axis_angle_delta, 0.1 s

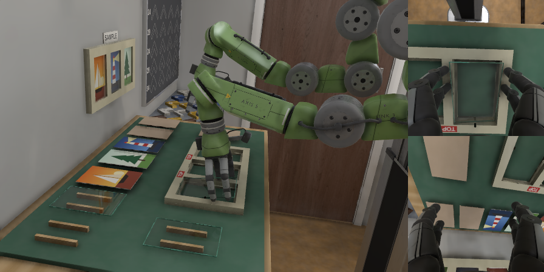R 550 -281 148, 27 5 -96, -17 99 0, 126, tips 18 -74 147, 18 74 147, -18 74 147, -18 -74 147. L 399 92 50, -24 0 -97, 0 100 0, 101, tips 18 59 147, 18 -58 147, -18 -57 146, -18 59 146. Base. Camera 352 924 489, 12 -93 -35, -99 -15 7

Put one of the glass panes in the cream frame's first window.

right position: 0.0 0.0 0.0; thumb: 0.0 0.0 0.0; index: 0.0 0.0 0.0; middle: 0.0 0.0 0.0; ring: 0.0 0.0 0.0
left position: 0.0 0.0 -0.1; rotation: 0.83 0.55 -0.14 0.2; gripper: 10.5; thumb: 0.0 0.2 0.0; index: 0.0 -0.1 0.0; middle: 0.0 -0.4 0.0; ring: 0.0 0.2 0.0
base: 0.0 0.0 0.0
